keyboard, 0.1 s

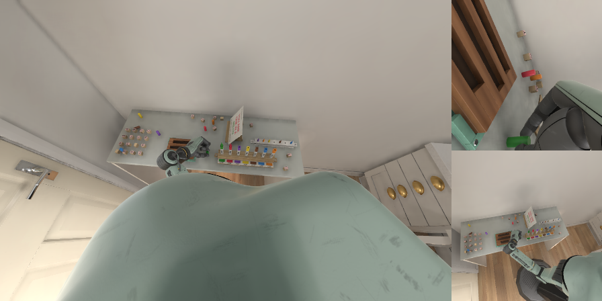R -105 743 383, 58 82 3, 10 -10 99, 1, tips 19 42 148, 21 71 150, 8 53 87, -13 48 76. Base. Head -33 62. Camera 775, 0 88 47, 100 0 0

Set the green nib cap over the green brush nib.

> x1 middle 0 0 -2 ring 0 0 -1
